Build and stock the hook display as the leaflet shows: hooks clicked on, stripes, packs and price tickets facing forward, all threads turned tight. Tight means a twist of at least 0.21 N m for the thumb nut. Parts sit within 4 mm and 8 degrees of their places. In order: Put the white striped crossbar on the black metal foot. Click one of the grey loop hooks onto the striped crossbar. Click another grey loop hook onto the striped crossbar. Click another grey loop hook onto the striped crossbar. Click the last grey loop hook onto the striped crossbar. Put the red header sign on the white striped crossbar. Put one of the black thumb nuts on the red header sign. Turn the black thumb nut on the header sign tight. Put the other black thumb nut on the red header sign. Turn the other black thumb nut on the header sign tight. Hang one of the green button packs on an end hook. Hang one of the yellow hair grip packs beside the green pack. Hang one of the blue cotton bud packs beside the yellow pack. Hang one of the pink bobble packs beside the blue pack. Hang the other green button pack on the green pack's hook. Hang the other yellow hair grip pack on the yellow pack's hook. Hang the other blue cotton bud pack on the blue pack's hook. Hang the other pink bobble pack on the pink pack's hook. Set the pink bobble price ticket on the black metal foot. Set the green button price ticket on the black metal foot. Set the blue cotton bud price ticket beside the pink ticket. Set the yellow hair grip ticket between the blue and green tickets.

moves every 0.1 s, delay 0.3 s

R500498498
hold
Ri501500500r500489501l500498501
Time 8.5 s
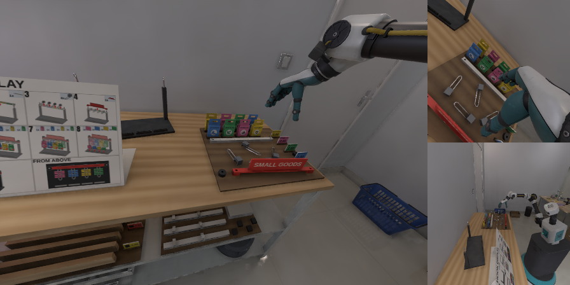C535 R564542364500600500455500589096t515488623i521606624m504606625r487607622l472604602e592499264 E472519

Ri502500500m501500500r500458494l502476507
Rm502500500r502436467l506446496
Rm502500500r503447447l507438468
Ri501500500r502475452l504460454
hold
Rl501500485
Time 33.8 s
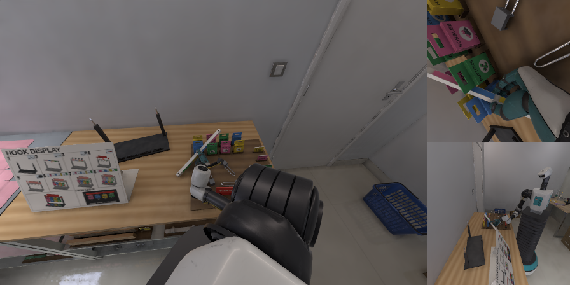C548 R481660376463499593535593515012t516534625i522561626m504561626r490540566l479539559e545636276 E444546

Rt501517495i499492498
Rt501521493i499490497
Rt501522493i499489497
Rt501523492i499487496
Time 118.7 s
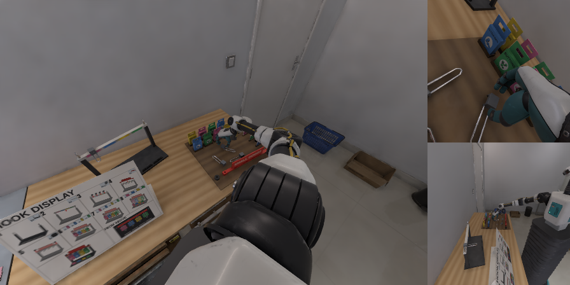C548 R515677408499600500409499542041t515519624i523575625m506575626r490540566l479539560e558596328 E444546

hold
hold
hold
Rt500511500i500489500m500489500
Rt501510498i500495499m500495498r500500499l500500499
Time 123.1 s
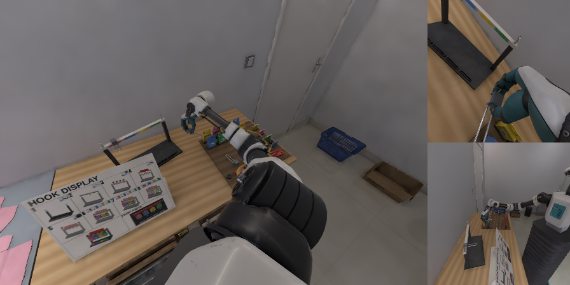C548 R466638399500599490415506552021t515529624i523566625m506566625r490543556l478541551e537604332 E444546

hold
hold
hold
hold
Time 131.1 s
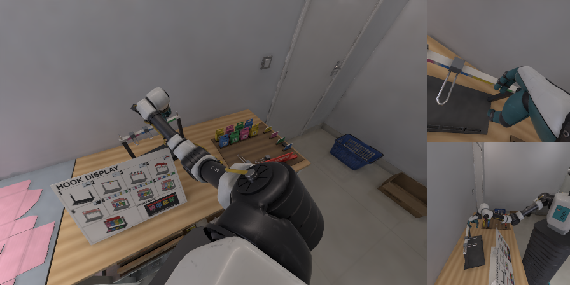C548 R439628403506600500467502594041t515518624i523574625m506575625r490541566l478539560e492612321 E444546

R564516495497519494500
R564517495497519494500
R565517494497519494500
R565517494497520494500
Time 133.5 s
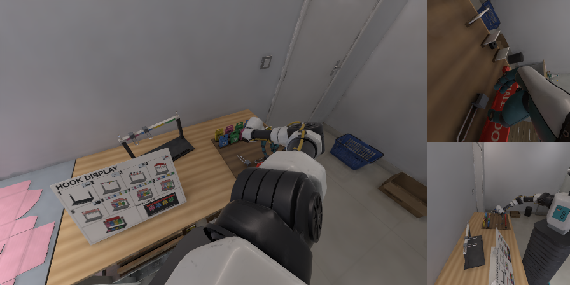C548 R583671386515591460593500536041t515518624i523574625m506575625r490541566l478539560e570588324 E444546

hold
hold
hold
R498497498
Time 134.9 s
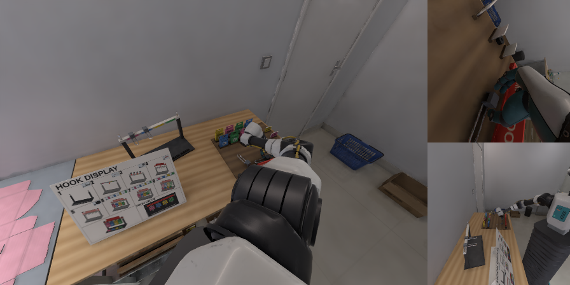C548 R583678385515591461594500535041t515518624i523574625m506575625r490541566l478539560e566599321 E444546

hold
Rt500506500i500495500m500495500
Rt500503500i500499500m500499500
Rt501516497i500493499m500493498r500500498l501500498
Rt500504500i500496500m500496500r500499500l501500500
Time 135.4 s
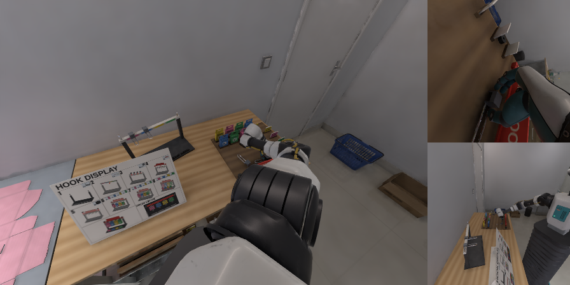C548 R583679385515591461594500535039t515519624i523574625m506574625r490541566l478539560e565600321 E444546

Ri500497501
Rt500496501i500502501m500502501r500500501
Rt501513497i500495499m500495499r500501499l500500499
Rt503530489i499485495m500486495r500500497l500500497
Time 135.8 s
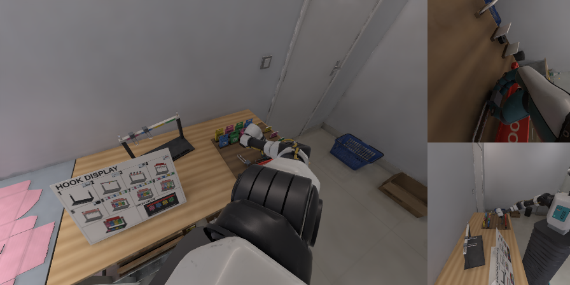C548 R583679385515591461594500535026t515527624i523569625m506569625r490540566l479539560e565600321 E444546

Rt500501501i500495500m500497501r500500501l500501500
Rt500507499i499495499m500496499r500500501l500501500
Rt502522492i498488497m499489496r500501499l500501499
Rt505536483i498483494m499484492r500500497
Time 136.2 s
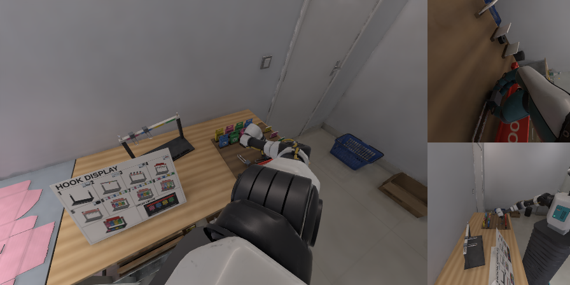C548 R583679385515591461594500535022t515530623i524567625m506567625r490540564l479539558e565600321 E444546

R498496499t504532486i498485495m499486494r500500497l501500497
R497486501499499500500t504532487i498483495m500484494r500500497
R494474504499498500500t503530488m500485494r500500497l501500498
R481467512498493500500t503528488i499484495l500500498
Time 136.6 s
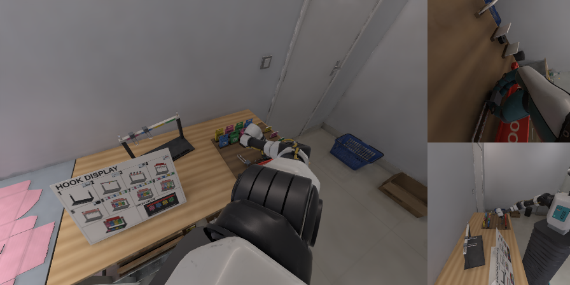C548 R583679385515591461594500535021t516531623i523567625m506567625r490540563l479540557e565600321 E444546

R467466520497487500500t502525490i499486495m499487495r500500497l500500498
R453466524497483501500t502522492i499488496m499489496l500500498
R445468522497481501500t502520493i498489497m499490496r500501497l500501498
R440471517497480501500t502519494m499490497l500501498
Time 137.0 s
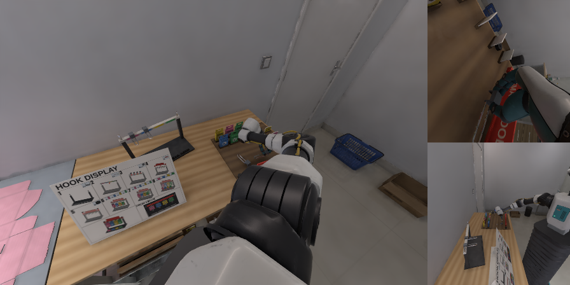C548 R575668391519590460590501545021t515531624i524566625m507567625r490540560l479540554e566592325 E444546

R437474513498479501500i498490498
R436476510499479501500i499489497r499501499l500501499
R435477508500479502500t502520493l500501499
R434478507500479502500
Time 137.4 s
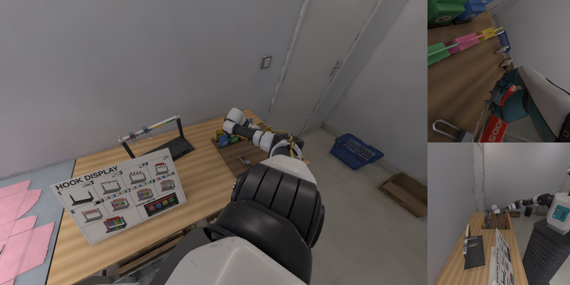C548 R552656399529589464573504568022t515530624i523567625m506567625r491541557l479541552e557599327 E444546

R435479506500480501500t502519494i499490498m500491497r500502499
R434479504500480501500
R434479504500479502500
R435479503500479502500
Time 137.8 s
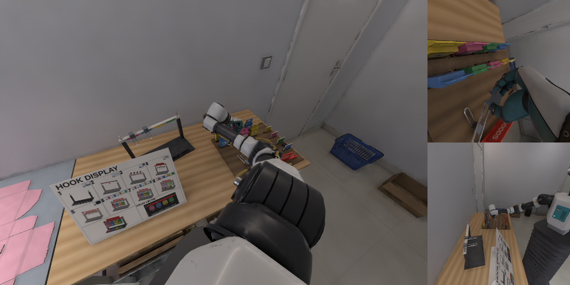C548 R525647403537589473549506587021t515530624i524566625m506567625r490542556l478542551e540610327 E444546

R435479503501479501500t502517495i499491497m500492497
R435479502501480501500t502516495
R435480502501480501500t501515495i499492497m500493497
R436480502501480501500
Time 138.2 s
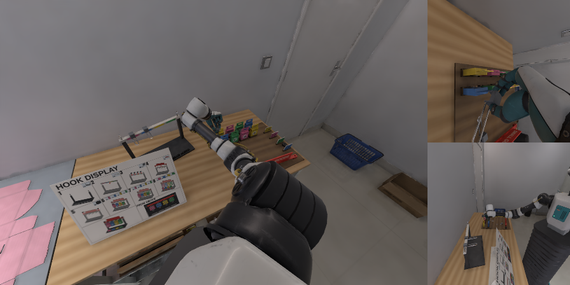C548 R498638406541590485521506598022t515530624i524566626m506567625r490543556l478542551e518614326 E444546

R435480502501480501500t502518495i498491498m499492497
R435480502502479501500t502522492i498489497m499490496
R437482501502479501500t503526490i498487496m499488495
R436483501502479501500t503525491
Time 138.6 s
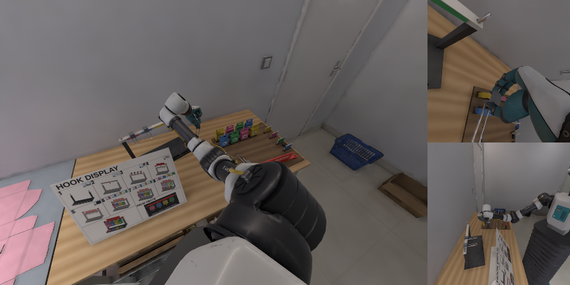C548 R470630408543590498491506599022t515529624i524566625m507567625r490543556l478542551e496611323 E444546

R436485501502480501500
R439489501502481501500t503524491
R442494501502481502500t502523492i499488497m500489496
R451498501502483502500
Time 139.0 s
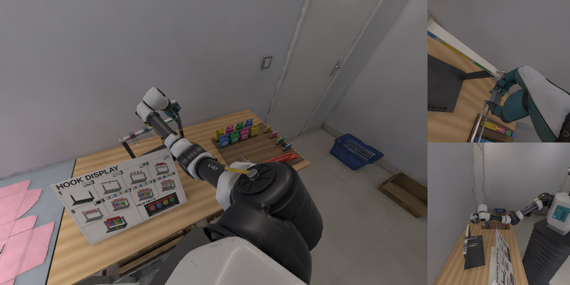C548 R443624410541590513462504592021t516530624i524566625m506566625r490543556l478542551e478603321 E444546

R461502500502486502500t502521493i499489497m500490497
R477509500502492502500
R491513499501497502500t502519494i498490497m499491497
R499510499500499501500t502518494
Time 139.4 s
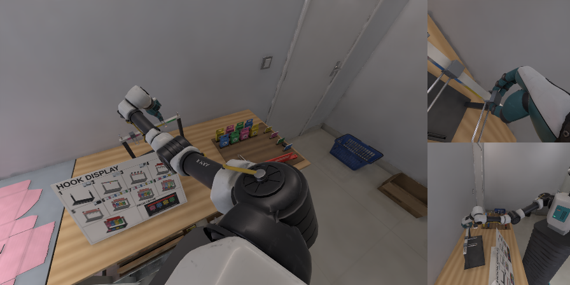C548 R421623411535590525440501580021t516530624i524566626m507567625r490543556l478542551e468592319 E444546

Rt502517495i498491498m499492497
hold
hold
Ri499491497
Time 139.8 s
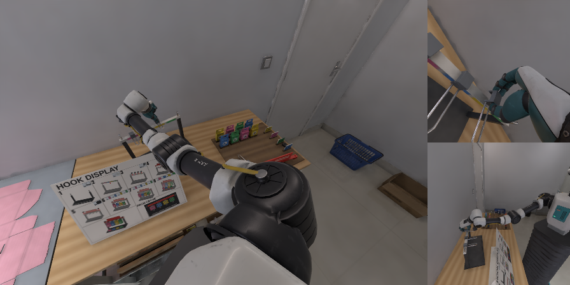C548 R418627412533591527437500578022t516530624i523567626m506567625r490543556l478542551e467591319 E444546

hold
R502499498
R503499498
Rt501520493i499490497m500491496
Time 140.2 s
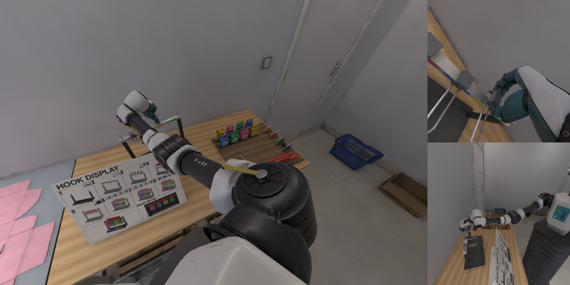C548 R418627412533591526438500578022t516530624i523567625m506566625r490543556l478542551e467592319 E444546

hold
Rt501521493
Rt502522492i499489497m499490496
R501499498501499500500t502524492i499488497m499489496
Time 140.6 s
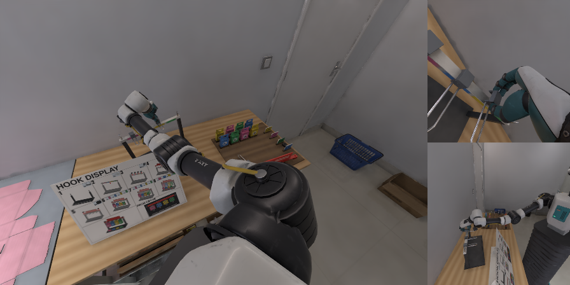C548 R418628412533591526438500578021t516530624i523567625m506566625r490543556l478542551e468592319 E444546

R503502498501497499500
R503504498500496499500
R502504498t502523492
R501505498t502521492m500490496
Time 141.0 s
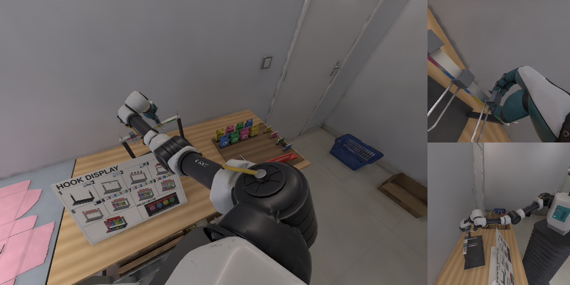C548 R419628412533590528436500577021t516530624i524567625m506567625r490543556l478542551e468594319 E444546

R501504498t502520493i498489497
R501503498
R500503498t502519493i499490497
R500502498t502519494m499491497
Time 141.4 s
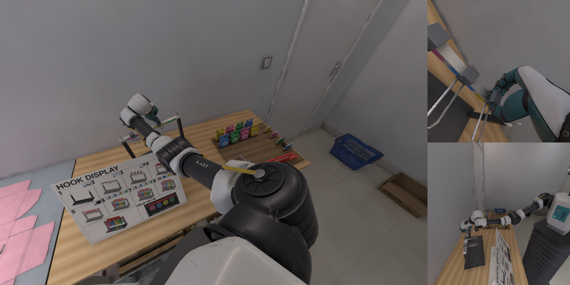C548 R419631411533590528435500576021t516530624i524567626m506567625r490543556l478542551e469595318 E444546

R500500498
Rt502521493
hold
hold
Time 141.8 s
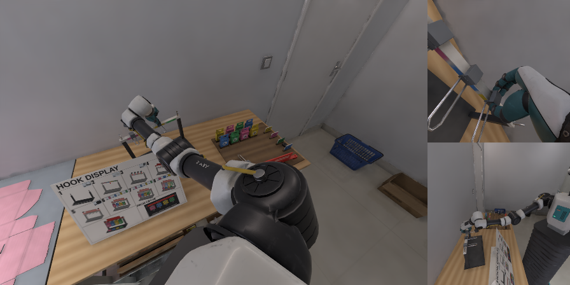C548 R419633411533590528435500576022t516530624i524567625m506567625r490543556l478542551e469595318 E444546

R501499499
R501501499
R501503499
R501505499
R501507499
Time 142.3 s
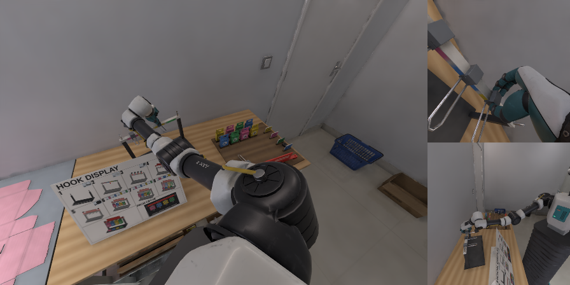C548 R419633412533590528435500576021t516530624i524566625m506567625r490543556l478542551e469595318 E444546

R501509499
R501511499t503522492i498489497m500490496
R501513499t503523492
R501515499t504525491m500489496
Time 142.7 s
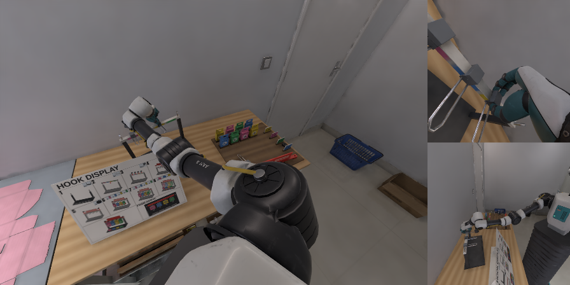C547 R419634412532590529435499576021t515530624i524566625m506566625r490543556l478542551e469595319 E444546

R502517499t504529489i499487496m500488496
R499500500500500500500t504530488i499486495m500487495
hold
R499501501
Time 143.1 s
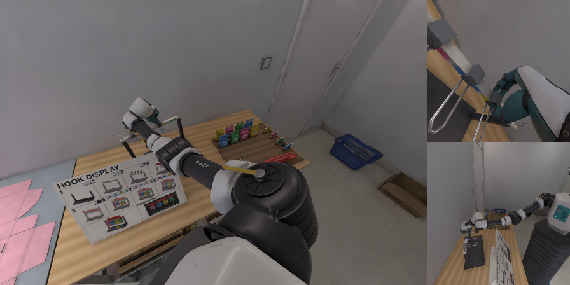C547 R418634413532590529435498576021t514529624i523565625m506566624r490543556l478542551e468595320 E444546

Ri498487496
hold
hold
R500499499t503529489m499489496
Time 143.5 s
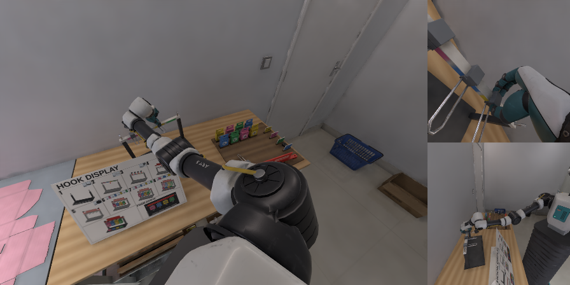C548 R418634412532590529435499576021t515529624i524565624m507565624r490543556l478542551e469595319 E444546

hold
hold
hold
Rt502522493i499490498m500491497
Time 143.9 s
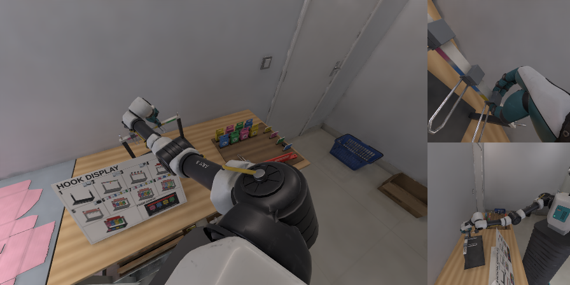C548 R419634412532590529435499576021t515529624i523565625m506565625r490543556l478542551e469595319 E444546

Rt501508498i500497499m500497499
Rt500499500i500501500m500501500
Rt500497500i500503500m500503500
R500499499t500496500i500505500m500505500
Rt500491500i500510500m500509500r500498504l501498502
Rt500491500i500506500m500507500r500499503l500499503
Rt500494500i500504500r500498507l501498506
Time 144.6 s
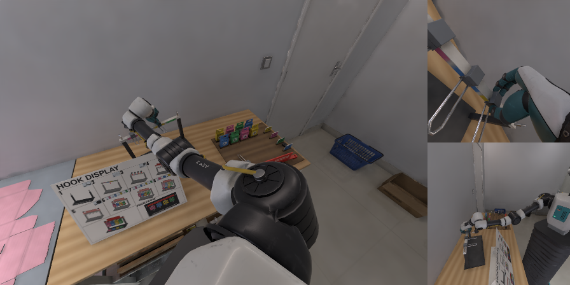C548 R419634412532590529435499576028t515525624i523568625m506568625r490543556l478542551e469595318 E444546

Rt500499500r500500504l500499504
Rr500500504
R500496498r500500502l500500502
R500486499r500500502
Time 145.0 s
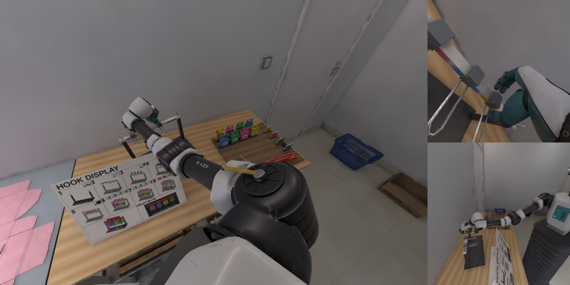C548 R419634412532590529435499576042t515517624i523574625m506575625r490541562l479540556e469595318 E444546

R503476499500501500500l500500502
R520473500500507501500r500500502
R540478499500513502500r500499501
R556490497499518503500r500499501l501500501
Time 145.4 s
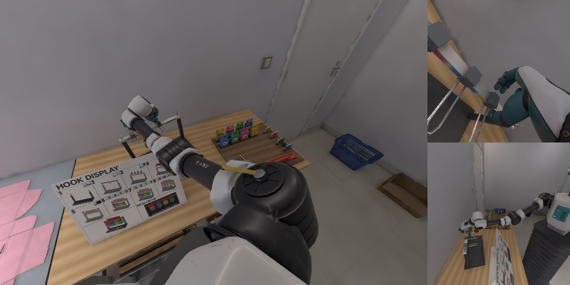C548 R419629412532590529435499576041t515518624i523574625m506575625r490541564l478540558e469595318 E444546

R565501494498521503500r500499501
R566510490498522502500
R564515487498522502500
R562519485498521502500
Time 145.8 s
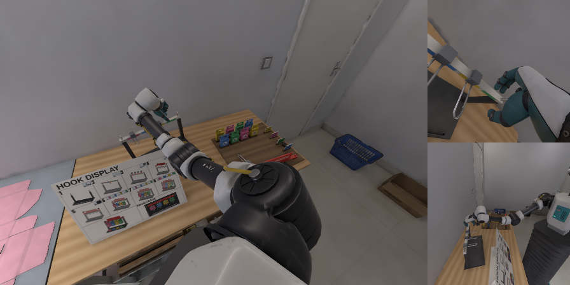C548 R440625411534592520455497589041t515518624i523575625m506575625r490540566l479539559e481606320 E444546

R562521484498520502500
R563523483498521501500
R563523483498521501500
R562524483498520501500
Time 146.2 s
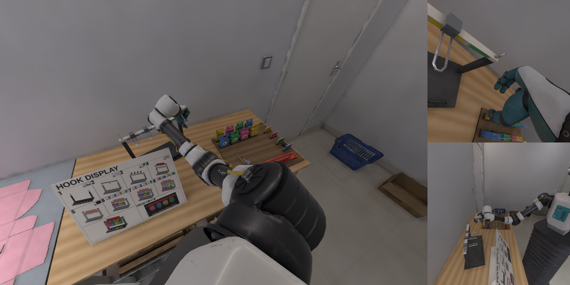C548 R466633405534594507484498599041t515518624i523575625m506575625r490540566l479540560e501617320 E444546

R562524482498520501500
R562524482499521500500
R561523481499521500500
R560523481498521499500
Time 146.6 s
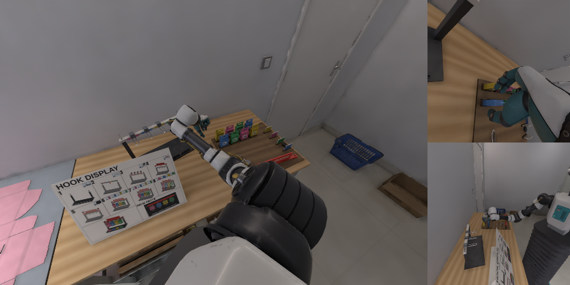C548 R492644397533594495513501599041t515518624i523575625m506575625r490540566l479540560e526621319 E444546

R560523480498522498500
R559522479498523498500
R558521478498523497500
R556519478498523496500
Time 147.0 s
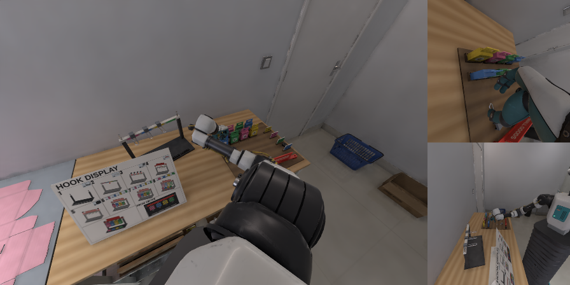C548 R517655389530594484543502590041t515518624i523575625m506575625r490540566l479540560e551613319 E444546

R552518478498522496500
R544515480498520496500
R536512484498516497500
R521513491499510498500
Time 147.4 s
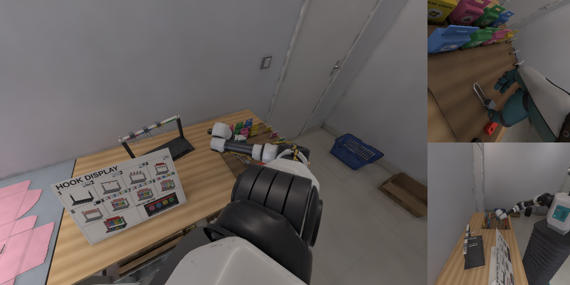C548 R541664380527592472570501572041t515518624i523575625m506575625r490540566l479540560e568597321 E444546

R506515497
R499511498
hold
hold
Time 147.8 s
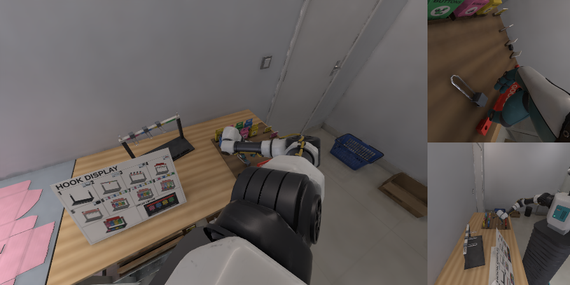C548 R551671375525591466580500560041t515518624i523575625m506575625r490540566l479540560e570597319 E444546

hold
R499499499
R499503499
R499511500
R498516500
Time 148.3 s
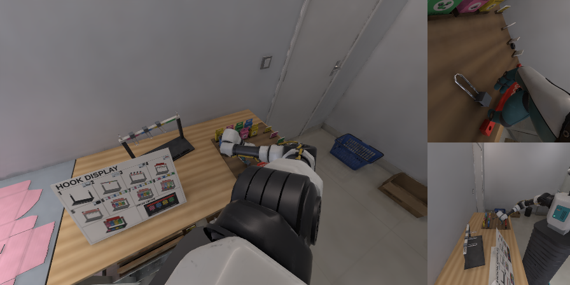C548 R551672375525591466580500560041t515518624i523575625m506575625r490540566l479540560e569599318 E444546

R498515499
R499509499
hold
R499499499
